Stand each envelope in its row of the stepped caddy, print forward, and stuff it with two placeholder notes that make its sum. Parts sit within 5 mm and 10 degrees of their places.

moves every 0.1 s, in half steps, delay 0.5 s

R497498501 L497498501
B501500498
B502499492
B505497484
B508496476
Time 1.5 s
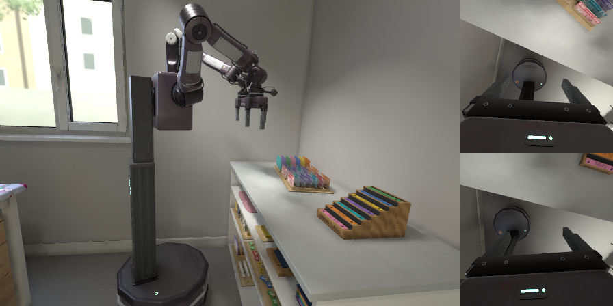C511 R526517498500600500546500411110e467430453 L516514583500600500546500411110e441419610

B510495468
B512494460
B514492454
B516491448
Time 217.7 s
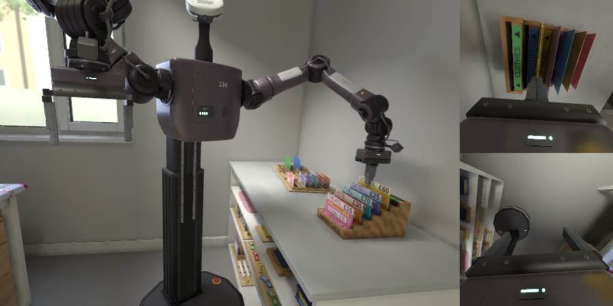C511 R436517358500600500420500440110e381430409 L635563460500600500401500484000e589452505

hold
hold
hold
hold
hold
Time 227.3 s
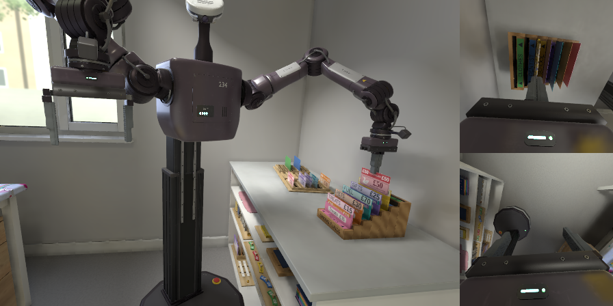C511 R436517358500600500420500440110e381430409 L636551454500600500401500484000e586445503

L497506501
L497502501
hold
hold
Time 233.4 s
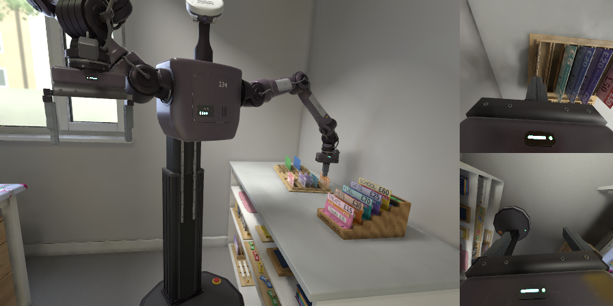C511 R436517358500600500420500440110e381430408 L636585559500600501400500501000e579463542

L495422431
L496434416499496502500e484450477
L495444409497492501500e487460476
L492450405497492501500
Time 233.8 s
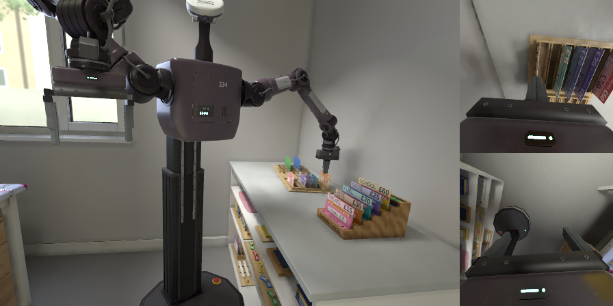C511 R436517359500600500420500440110e381430408 L636576557500600501400500501000e576453541

L491454403500494500500
L492456401500496500500
L493458399499496502500
L495460400499496502500
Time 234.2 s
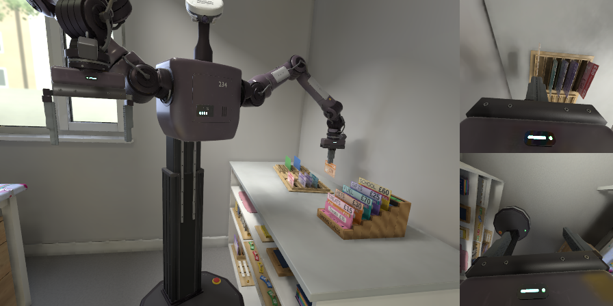C511 R436517358500600500420500440110e381430408 L635562544500600501400500500000e573444538

L492460401498496499500
L492460401498494499500
L494458402500494500500e511486459
L494458402500496500500e513486451
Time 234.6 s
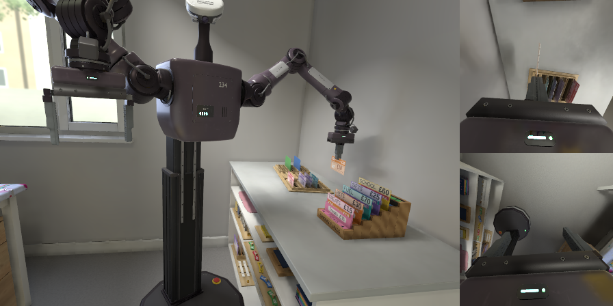C511 R436517358500600500420500440110e381430408 L634552522500600500400500495000e570438534

L493460399497496501500e513490451
L493464399497494501500e517502455
L494470397500492500500e522510455
L493484399500494500500e526512446
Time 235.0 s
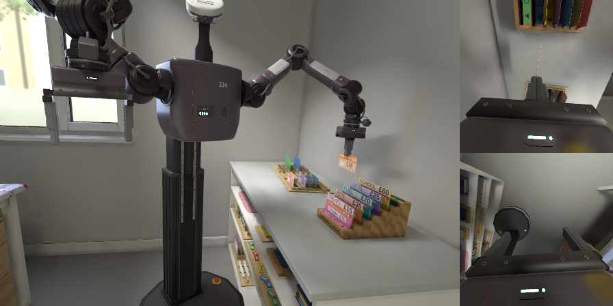C511 R436517358500600500420500440110e381430409 L634542497500600500400500491000e572434526

L493500403e529520445
L494522429498498499500e528526456
L497540456
L498536481
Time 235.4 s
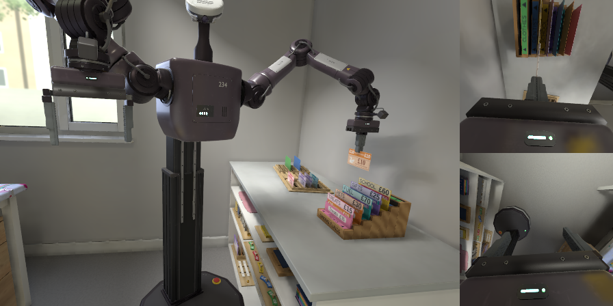C511 R436517358500600500420500440110e381430409 L633534474500600500401500487000e575434516

L499524497
L499510502
hold
hold
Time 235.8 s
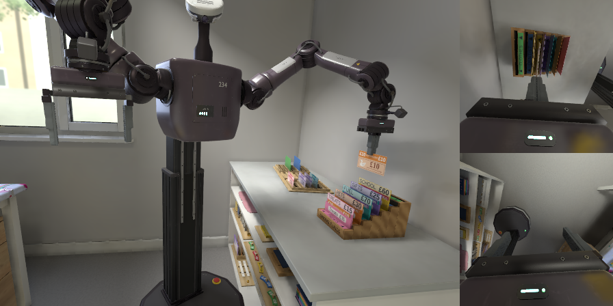C511 R436517358500600500420500440110e381430409 L632535457500600500401500484000e580437508

hold
L501514503
L503530504
L505540504
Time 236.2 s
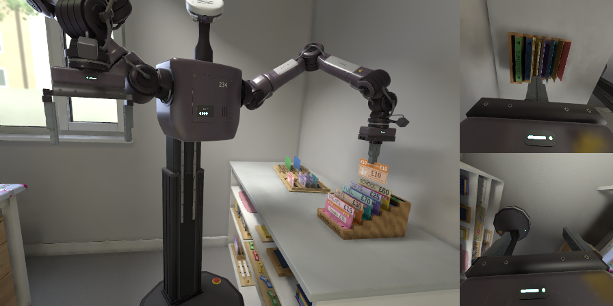C511 R436517358500600500420500440110e381430409 L632541454500600500401500484000e582440506

L505542503500502500500
L508532502
L510520503500500500500
L507512503
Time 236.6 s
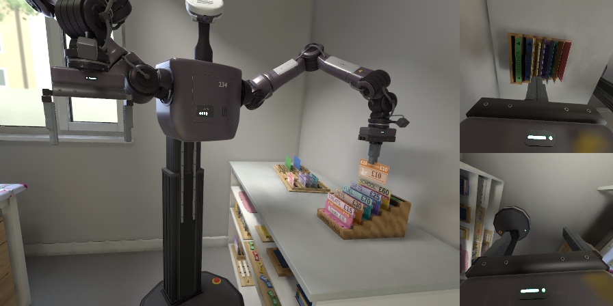C511 R436517358500600500420500440110e381430409 L632542454500600499401500484000e583441505

L505512504
L504514502
L499518502
L497520501
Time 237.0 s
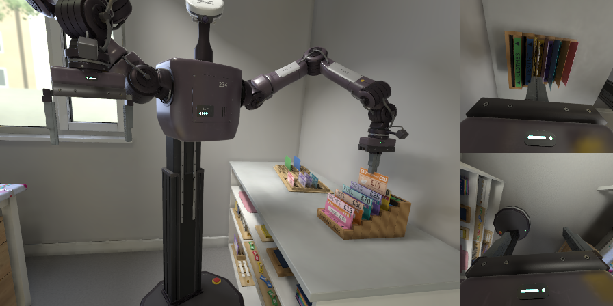C511 R436517358500600500420500440110e381430409 L635551455500600500401500485000e586445503

L497520501
L496514503
L497506501
hold
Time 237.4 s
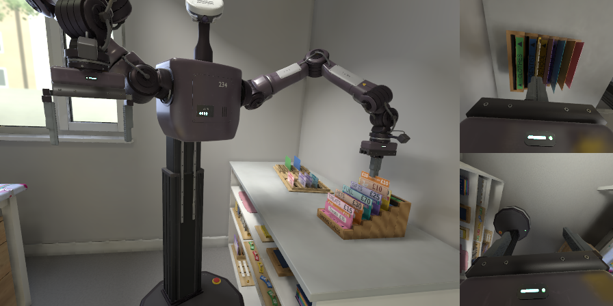C511 R436517358500600500420500440110e381430409 L636554455500600500401500485000e587447502

L497500501
hold
hold
L497498501500500500520
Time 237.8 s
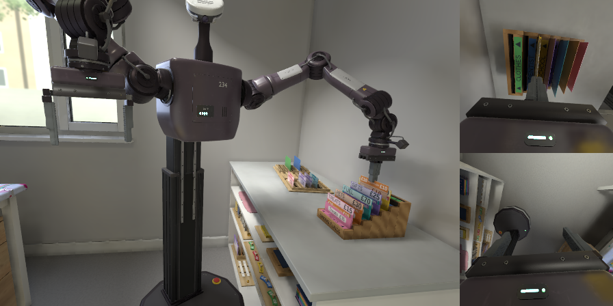C511 R436517358500600500420500440110e381430409 L636559455500600500401500485000e588449501

hold
hold
hold
hold
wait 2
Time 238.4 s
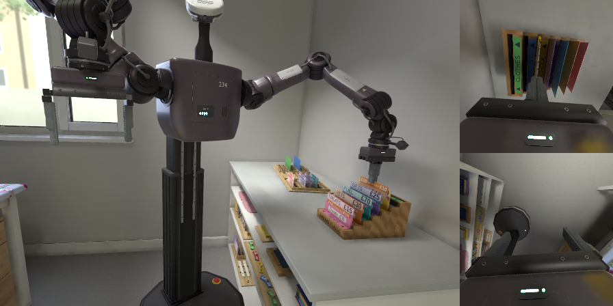C511 R436517358500600500420500440110e381430409 L636559455500600500401500485000e588449501

hold
L499488511
L501480521
L502482537
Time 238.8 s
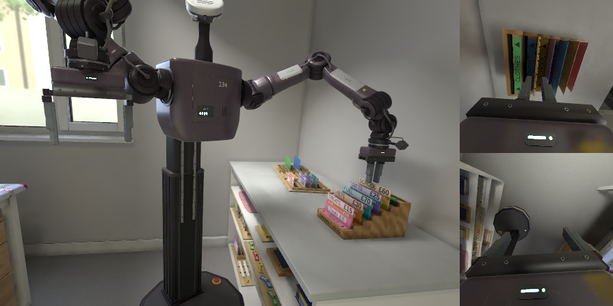C511 R436517358500600500420500440110e381430409 L636559455500600500401500485020e588449501

L504488551
L505494545500508500500
L503498530500518500500
L503498521500528500500
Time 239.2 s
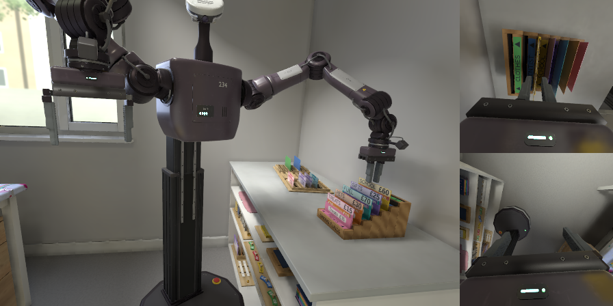C511 R436517358500600500420500440110e381430409 L636558456500600500401500485020e587448503

L501496521500534500500
L500498522500536500500
L499498524500538500500
L500498527501538498500
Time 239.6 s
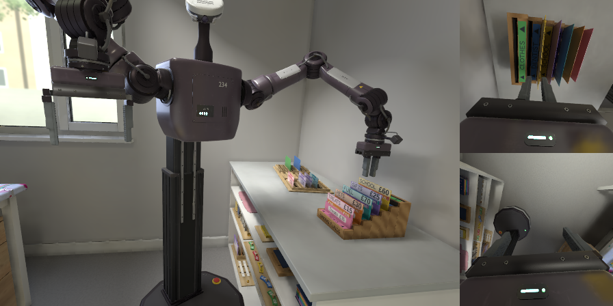C511 R436517358500600500420500440110e381430409 L637556464500600500401500487020e586447508

L502500528501536498500
L502500528500536500500
L502500528500536500500e494488495
L502500532500536500500
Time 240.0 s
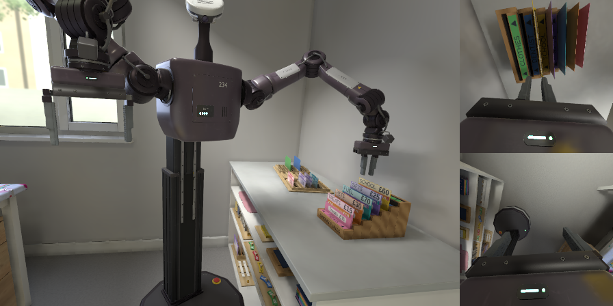C511 R436517358500600500420500440110e381430409 L638556469500600500401500511020e585446510

L503500535500538500500
L502502537500538500500
L503502539500536500500
L503502539500536500500
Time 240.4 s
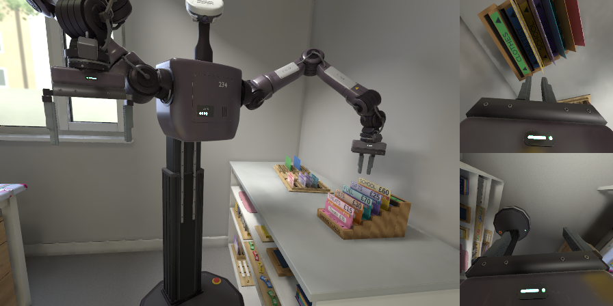C511 R436517358500600500420500440110e381430409 L638556475500600500408500539020e584444511

L504502542500536500500
L504502542500536500500
L504502542500538500500
L504502542501538498500
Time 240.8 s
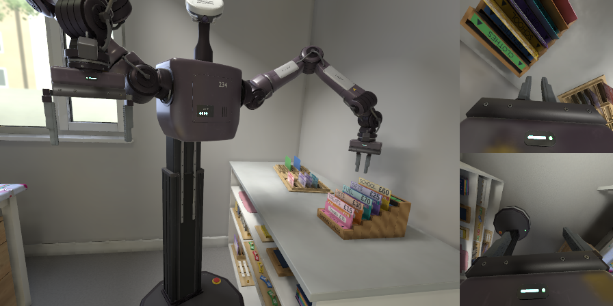C511 R436517358500600500420500440110e381430409 L639557483500600500425500566020e582441512

L504502542501536498500
L502502541500536500500
L502502541500536500500
L504502542500536500500
